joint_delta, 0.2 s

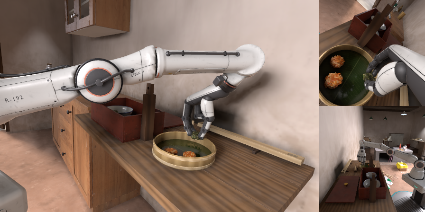R joints 45 66 19 -18 138 -162, 618 -399 75, 2 -2 -100, 32 95 -1, 21, tips 22 45 176, 34 87 178, 9 87 178, -14 58 91, -30 56 82. Torso joints 369. Base. Camera -16 -585 307, 85 47 -22, 50 -86 8

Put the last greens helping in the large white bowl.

R488430606546430542498t500501500i500500500m500500500r500500500l500500500 B500500500
